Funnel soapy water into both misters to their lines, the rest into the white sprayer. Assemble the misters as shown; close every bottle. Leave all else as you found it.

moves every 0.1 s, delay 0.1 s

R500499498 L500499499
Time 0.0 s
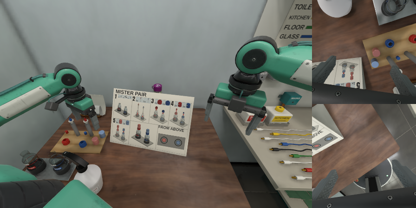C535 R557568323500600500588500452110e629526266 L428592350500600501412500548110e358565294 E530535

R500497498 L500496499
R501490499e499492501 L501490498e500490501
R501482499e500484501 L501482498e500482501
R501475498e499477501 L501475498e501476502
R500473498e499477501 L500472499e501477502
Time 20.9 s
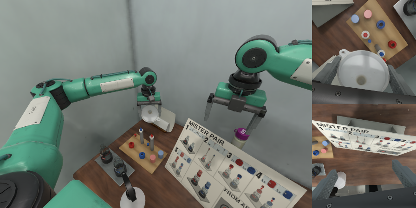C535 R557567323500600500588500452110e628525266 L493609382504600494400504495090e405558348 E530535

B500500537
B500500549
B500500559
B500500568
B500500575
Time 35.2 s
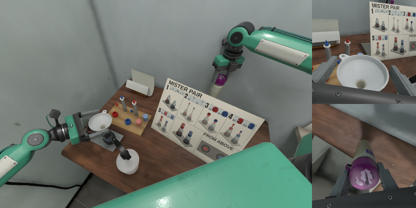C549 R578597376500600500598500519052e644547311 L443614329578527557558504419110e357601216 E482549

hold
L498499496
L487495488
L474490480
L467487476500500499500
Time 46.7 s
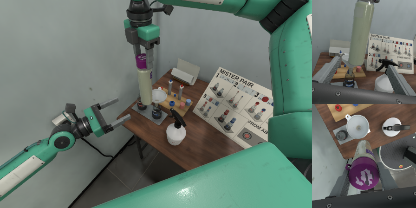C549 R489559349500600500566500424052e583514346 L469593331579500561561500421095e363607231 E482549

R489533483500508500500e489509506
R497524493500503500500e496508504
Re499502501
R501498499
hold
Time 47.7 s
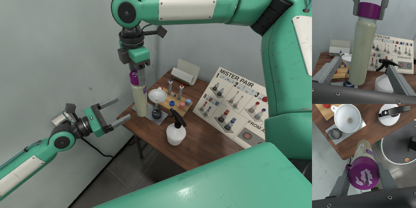C549 R485570343501600500556500417052e578516347 L469593331579500561561500421095e363607231 E482549

hold
hold
hold
L511500509
L522500519
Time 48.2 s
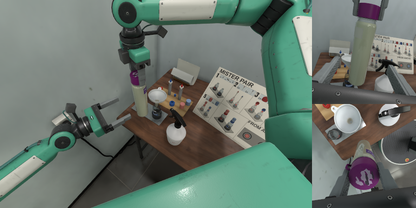C549 R485570343501600500556500417052e578516347 L470593331579500561561500421095e363607231 E482549

L529499524e535530529
L529498523e539532525
L529499520e543532522
L528498518e542527520
L525498516e539523517
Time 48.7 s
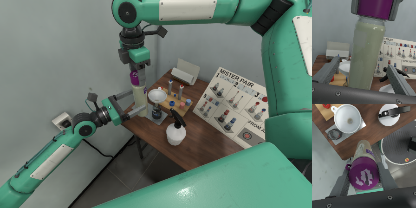C549 R485570343501600500556500417052e578516347 L483593343579500561561500421095e379621243 E482549

L520499513e534518513
L513499508e522511508
L505499503500500500460e509504504
L501499499500500500460
L500499498500500500460
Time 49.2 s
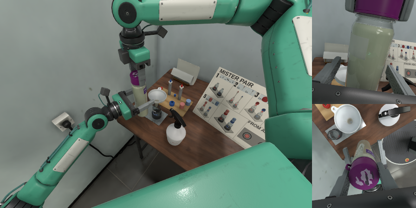C549 R485570343501600500556500417052e577516347 L490593349579500561561500421080e393629249 E482549

L500499499500500500460
L500499499500500500490
L500499499500500500490
R500498499500496501500 L500499498500500500490
R500497499500477501500
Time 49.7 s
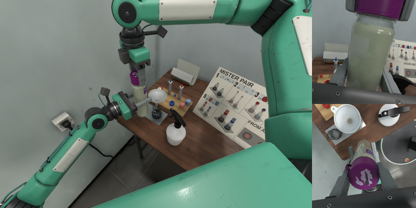C549 R485570343501600500557500418052e578516347 L490593349579500561561500421055e394629249 E482549

R500497498500454500500
R500497498501442500500e498513505
R500497499501439501500
R500497499500440501500e499512504
R500497499500441501500 L501499499
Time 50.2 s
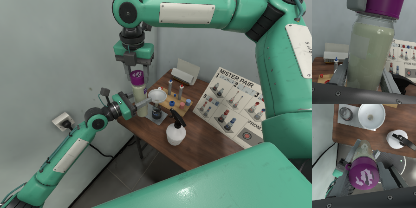C549 R485570343500600500599500489052e577522349 L490593349579500561561500421055e394629249 E482549

R500498498500442501500
R500498498500442501500e498511503
R500497498500441501500
R500497498500441501500
R500497498500442501500e498512503
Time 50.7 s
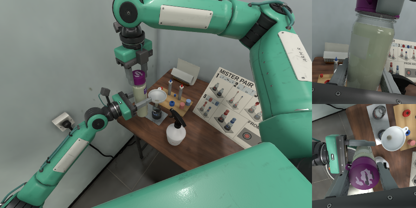C549 R485570343500600500559500581052e577527351 L490593349579500561561500421055e394629249 E482549

R500498499500441501500
R500498498500440501500e498510502
R500497498500441501500
R500497498500441501500
R500497498500441501500e498505501
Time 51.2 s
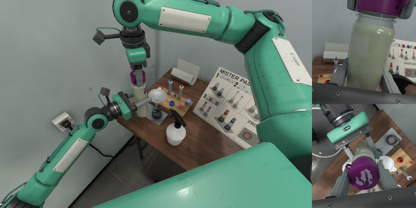C549 R485569343500600500459500591052e576533352 L490593349579500561561500421055e394629249 E482549

R500498498500441500500e500494499
R500497498500441500500e500494499
R500497498499441501500
R500497499499441501500e498505501
R500498499500441500500e500495499
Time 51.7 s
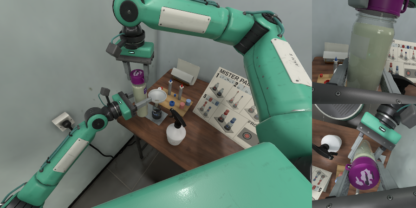C549 R485569343500600500400500508052e575534352 L490593349579500561561499421055e394629249 E482549

R500497498500441500500
R500497498500441500500e498504501
R500498499500441501500
R500498499500441501500
R500499499500446500533e496509502
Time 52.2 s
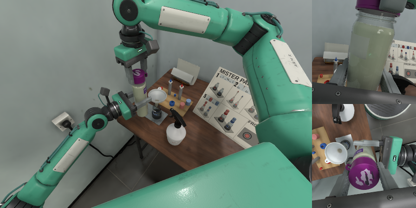C549 R485569343500600500445500417052e575534352 L490593349579500561561499421055e394629249 E482549

R500499498500466500500
R500499498500487500500
hold
R501499499500503500500
R500499499500522500500
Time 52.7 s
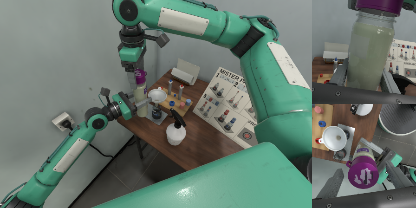C549 R485569343500600500482500402085e574537353 L490593349579500561561500421055e394629249 E482549

R500499499500543500500e501494499
R500499499500554500500
R501499498500556499500e502489498
R500499498500557499500
R500499499500556500500
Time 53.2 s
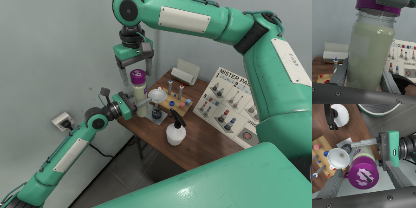C549 R485569343500600500416500445085e575534352 L490593349579500561561500421055e394629249 E482549

R500499499500556500500e502492498
R501499499500556500500
R500498498500555500500
R500499498500556499500e501490498
R500499499500556499500
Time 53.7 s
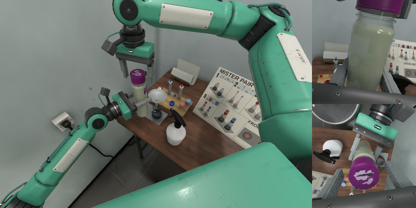C549 R485569343500600500409500542085e577529351 L490593349579500561561500421055e394629249 E482549

R500499499500556500500e501488497
R500499499500556500500
R500499499500552500460
R500499499500533500460
R500499499500512500460
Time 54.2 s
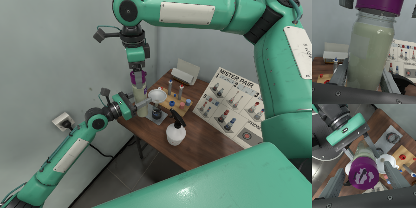C549 R485569343500600500483500599068e577523350 L490593349579500561561500421055e394629249 E482549

R500499498500502500460
R500499498500500500490e499497499
R500499498500500500490
R500499498500500500490
hold
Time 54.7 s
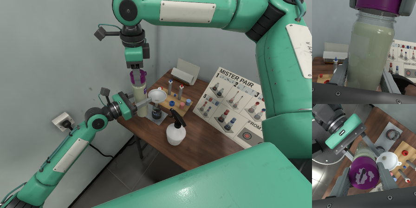C549 R485569343500600500488500599052e578522349 L490593349579500561561500421055e394629249 E482549

hold
hold
hold
hold
hold
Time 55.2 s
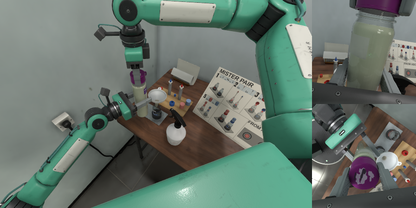C549 R485569343500600500488500599052e577522349 L490593349579500561561500421055e394629249 E482549

R500499498 L500497498
hold
hold
hold
R500500498500477500500
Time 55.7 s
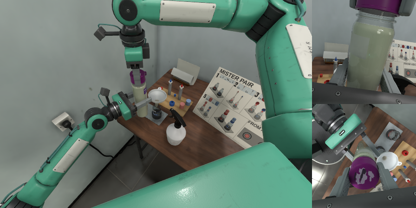C549 R485569343500600500488500599052e577522349 L490593348579500561561499421055e394629249 E482549

R500499498500455500500
R500500498500445500500e497512504 L500498499
R500500499500445500500
R500500498500444500500
R500499498500445500500e497511503
